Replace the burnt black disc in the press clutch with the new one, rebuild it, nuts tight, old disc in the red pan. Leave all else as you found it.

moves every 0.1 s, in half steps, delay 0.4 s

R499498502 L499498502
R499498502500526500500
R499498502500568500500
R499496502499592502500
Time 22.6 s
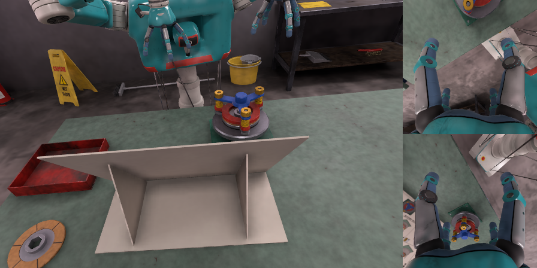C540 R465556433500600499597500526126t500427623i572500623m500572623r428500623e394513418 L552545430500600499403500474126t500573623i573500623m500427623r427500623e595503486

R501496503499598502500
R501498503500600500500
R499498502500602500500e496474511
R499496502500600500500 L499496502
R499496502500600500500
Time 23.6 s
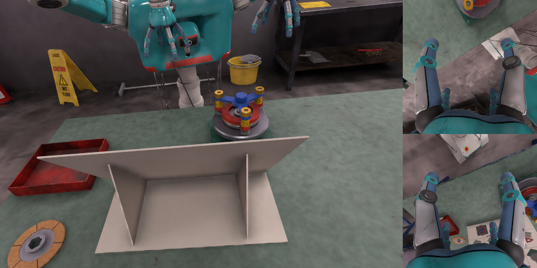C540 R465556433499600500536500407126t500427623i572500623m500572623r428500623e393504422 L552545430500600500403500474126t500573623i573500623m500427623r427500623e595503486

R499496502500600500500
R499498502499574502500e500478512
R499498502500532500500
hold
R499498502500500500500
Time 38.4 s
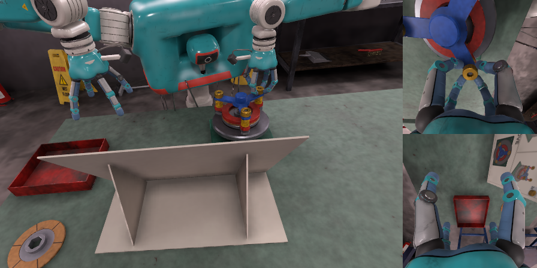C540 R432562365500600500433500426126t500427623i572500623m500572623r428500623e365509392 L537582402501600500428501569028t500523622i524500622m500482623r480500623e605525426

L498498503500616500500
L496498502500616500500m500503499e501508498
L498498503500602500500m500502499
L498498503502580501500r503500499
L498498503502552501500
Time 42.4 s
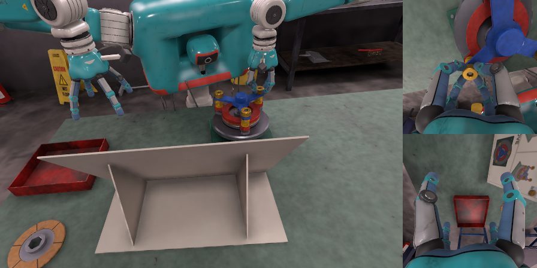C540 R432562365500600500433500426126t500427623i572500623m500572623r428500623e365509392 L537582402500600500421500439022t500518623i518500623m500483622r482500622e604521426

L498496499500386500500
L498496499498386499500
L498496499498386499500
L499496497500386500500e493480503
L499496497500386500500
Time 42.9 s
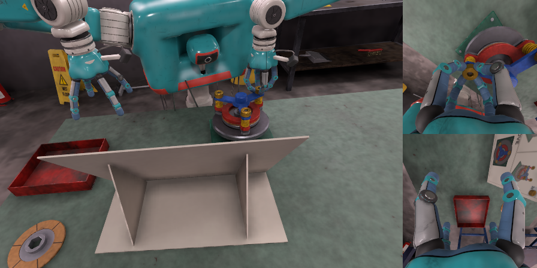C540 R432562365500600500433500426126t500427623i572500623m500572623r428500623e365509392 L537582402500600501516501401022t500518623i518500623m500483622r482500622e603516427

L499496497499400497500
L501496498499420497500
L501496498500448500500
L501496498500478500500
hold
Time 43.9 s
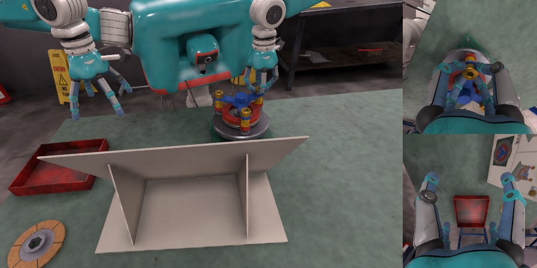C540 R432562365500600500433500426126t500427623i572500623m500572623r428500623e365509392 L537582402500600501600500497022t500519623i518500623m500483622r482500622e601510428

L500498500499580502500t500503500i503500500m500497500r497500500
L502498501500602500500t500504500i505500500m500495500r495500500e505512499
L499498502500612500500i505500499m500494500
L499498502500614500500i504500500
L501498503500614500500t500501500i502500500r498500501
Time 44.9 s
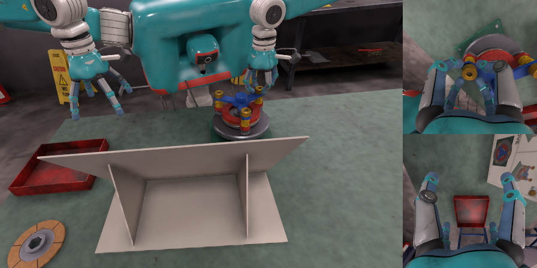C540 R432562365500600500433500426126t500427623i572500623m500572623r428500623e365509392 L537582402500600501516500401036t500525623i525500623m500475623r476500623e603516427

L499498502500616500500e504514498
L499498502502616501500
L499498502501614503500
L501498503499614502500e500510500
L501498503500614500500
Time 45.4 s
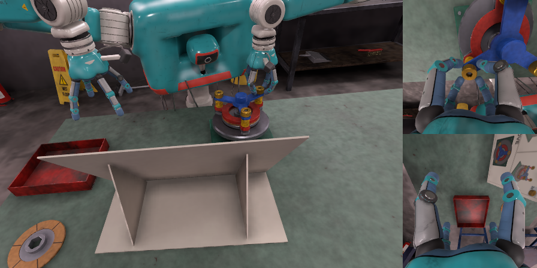C540 R432562365500600500433500426126t500427623i572500623m500572623r428500623e365509392 L537581402501600500420500439037t500525623i525500623m500475623r475500623e604520426

L499496502500614500500
R499496502 L498496499499614502500
L499498502500614500500
L499498502500616500500e501510498
L499498502500616500500
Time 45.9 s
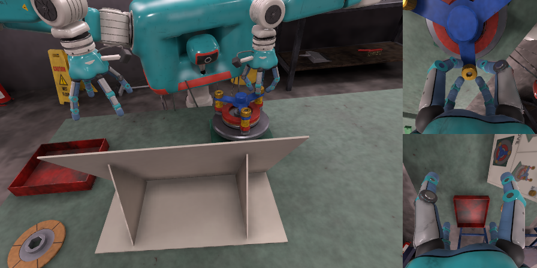C540 R432562365500600500433500426126t500427623i572500623m500572623r428500623e365509392 L537581402500600500409500542037t500525623i525500623m500475623r475500623e604523426

L502498501500614500500
L500498500502614501500
L499498502502614501500e501510498
Re497502501 L499498502500610500500
L499496502499594502500
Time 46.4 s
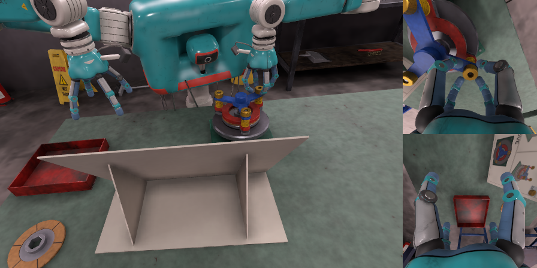C540 R432562365500600500433500426126t500427623i572500623m500572623r428500623e365509392 L537581402500600499494501600037t500525623i525500623m500475623r475500623e605527425

L499498502500572500500
L500496500500540500500
Le502496501
hold
hold
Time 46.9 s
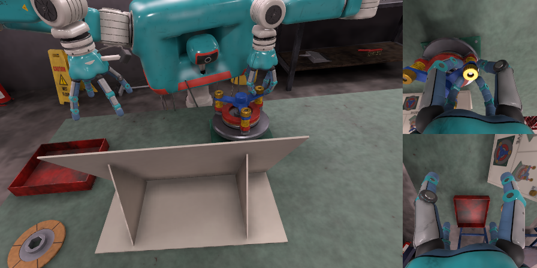C540 R432562365500600500433500426126t500427623i572500623m500572623r428500623e365509392 L537581402499600500579500561037t500525623i525500623m500475623r475500623e605531425

hold
hold
Lt500495500i495500500m500506500r506500500
hold
Lt500495500i495500500m500506500r506500500
Lt500495500i495500500m500506500r506500500
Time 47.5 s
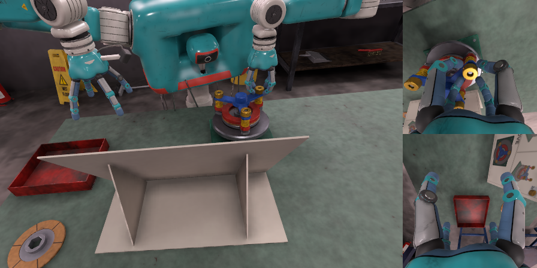C540 R432562365500600500433500426126t500427623i572500623m500572623r428500623e365509392 L537581402500600500585500552037t500525623i525500623m500475623r475500623e605530425

Lt500499500i495500500m500506500r504500500
Li495500500m500504499r501500499
Lt500495498i496500498m500506497r507500497
Lt500491496i490500495m500511494r513500494
Lt500490496r514500494
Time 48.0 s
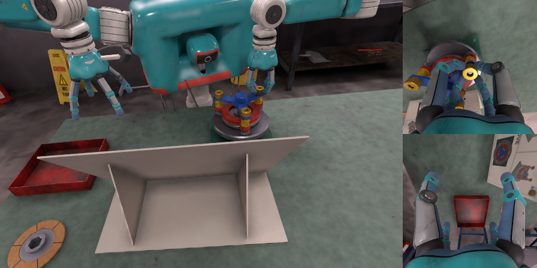C540 R432562365500600500433500426126t500427623i572500623m500572623r428500623e365509392 L537581402500600500585500552026t500520624i520500623m500481624r481500624e605530425

Li490500495m500511495r513500494
L499498502500482500500
L499496502500450500500
L499496502498420499500
L498496503498400499500
L498496503500390500500e499486502
L499496502500386500500
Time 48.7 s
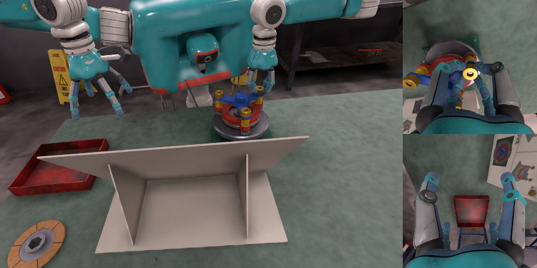C540 R432562365500600500433500426126t500427623i572500623m500572623r428500623e365509392 L537582402500600500579500561023t500519623i518500623m500483623r482500624e605530425

L499496502500386500500t500490496i488501495m500513494r515501493
L498496503500386500500t500489495i487501494m500514493r516501492
L498496503500386500500i486501494m500515493r517501492e501486503
L498496503500388500500r517501492
L498496503500388500500m500516492r517501492
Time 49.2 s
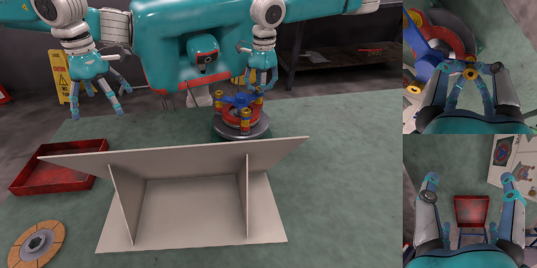C540 R432562365500600500433500426126t500427623i572500623m500572623r428500623e365509392 L537581402500600500494500600023t500519623i518500623m500483623r482500624e605528425

L496496502500386500500i486501493r517501492
L497496501501386498500e496482500
L497496501501386498500
L497496501498386499500
L497496501498386499500
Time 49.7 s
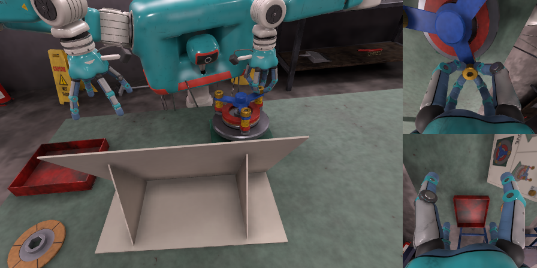C540 R432562365500600500433500426126t500427623i572500623m500572623r428500623e365509392 L537581402500600500410500543023t500518623i518500623m500483623r482500623e605525426

L497496501498386499500
L497496501498386499500e496480502
L497496501500386500500
L497496501500386500500
L500496500498386499500
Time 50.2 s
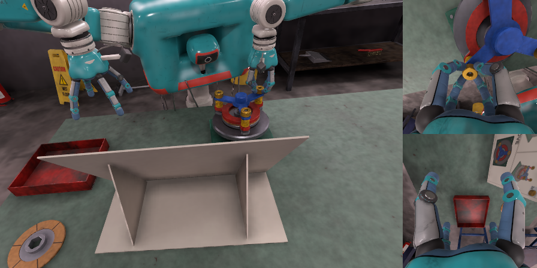C540 R432562365500600500433500426126t500427623i572500623m500572623r428500623e365509392 L537581402500600500420501441023t500518623i518500623m500482623r482500623e604521426

L500498500498386499500
L500498500500384500500t500491496i488501494m499514493r514501493e493480503
L500496500501386498500t500493497i490501496m499511495r511501495
L500496500501386498500m499511495
L500498500500386500500m499511495
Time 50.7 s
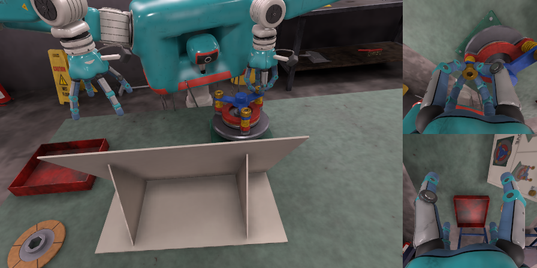C540 R432562365500600500433500426126t500427623i572500623m500572623r428500623e365509392 L537581402500600500514500401023t500518623i518500623m500483623r482500623e603517427

L500498500498396499500m499511495
L500498500499418497500t500491496i488501495m499513494r513501494
L502498501500446500500t500490496i487501494m499514493r515501493
L502498501500476500500t500491496i488501495m499513494r513501494
L501498503500494500500t500492496i489501495m499512494
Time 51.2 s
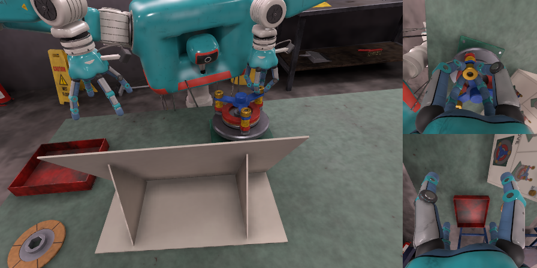C540 R432562365500600500433500426126t500427623i572500623m500572623r428500623e365509392 L537581402499600500593501465023t500519623i519500623m500482623r482500624e602512428

Lt500491496i488501494m499514493r514501493
Lt500490495i486500493m499515492r516500492
L500498500500504500500t500495498i493500497m500508497r508500497
L500498500500512500500t500500501i500500501m500500501r500500501
L501496503500524500500t500502500i502500500m500498500r498500500
L501498503500540500500t500503500i503500500m500497500r497500500
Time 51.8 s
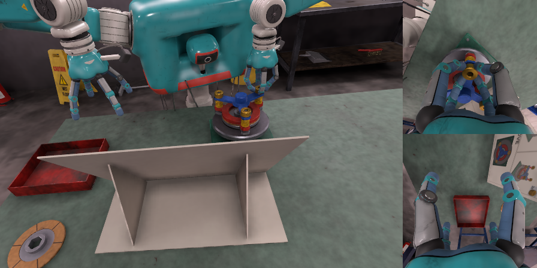C540 R432562365500600500433500426126t500427623i572500623m500572623r428500623e365509392 L537581402500600500600500497023t500519623i518500623m500483623r482500623e602510428

L499498502500562500500t500504499i504500499m500497499r496500499e501506498
L499498502500588500500t500505500i505500500m500494500r494500500
L499498502500604500500t500503500m500495500r495500500
L499498502502608501500r497500500
L500498500502608501500e502514497
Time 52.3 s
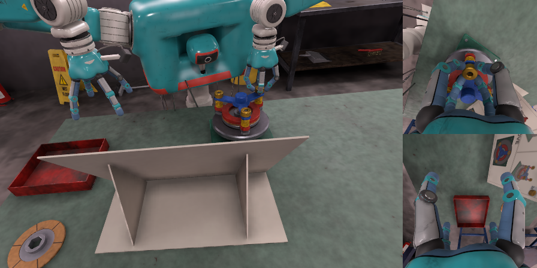C540 R432562365500600500433500426126t500427623i572500623m500572623r428500623e365509392 L537581402500600500598500479027t500521623i520500623m500480624r480500624e602511428

L499498502499608502500
L499496502499608502500
L499496502500608500500
L499498502500610500500
L499498502500608500500e501508498
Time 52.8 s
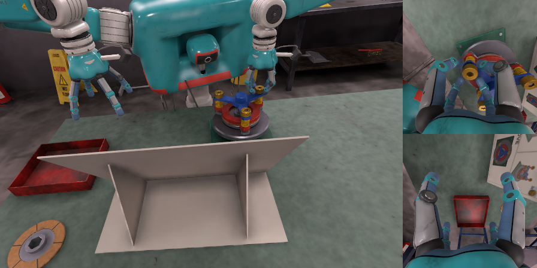C540 R432562365500600500433500426126t500427623i572500623m500572623r428500623e365509392 L537581402500600501541501409037t500525623i525500623m500475624r475500624e603515427

L500498500499608502500
L500496500499608502500
L501498503500608500500
L499498502500608500500
L499498502500610500500
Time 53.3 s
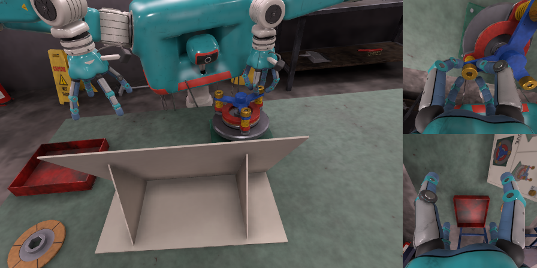C540 R432562365500600500433500426126t500427623i572500623m500572623r428500623e365509392 L537581402500600500444501417037t500525623i525500623m500475624r475500624e604519426

L499498502500610500500e501508498
L499496502502598501500
L499498502502578501500
L499498502500552500500
hold
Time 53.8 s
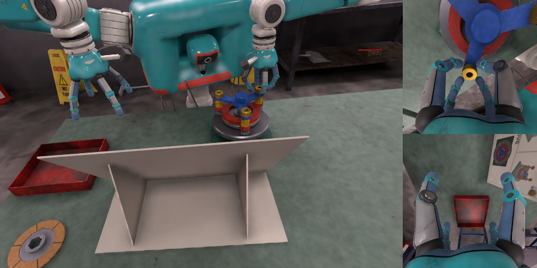C540 R432562365500600500433500426126t500427623i572500623m500572623r428500623e365509392 L537581402501600500400501505037t500525623i525500623m500475624r475500624e604523426

hold
L499498502500500500500
hold
hold
Lt500494500i495500500m500506500r506500500
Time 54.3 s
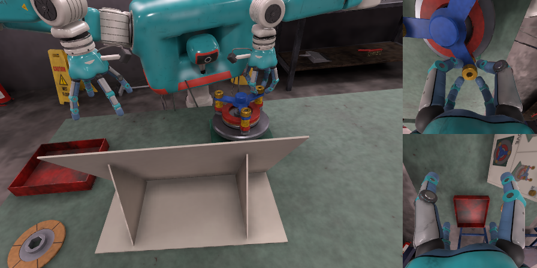C540 R432562365500600500433500426126t500427623i572500623m500572623r428500623e365509392 L537581402500600500421500562037t500525623i525500623m500475624r475500624e604525426

hold
Lt500494500i495500500m500506500r506500500
Lt500494500i495500500m500506500r507500500
Lt500495500i495500500m500504499r507500499
Lt500499500i495500500m500501499r502500499
Lt500496498i496500498m500506497r506500497
Lt500492496i491500495m500513495r512500494
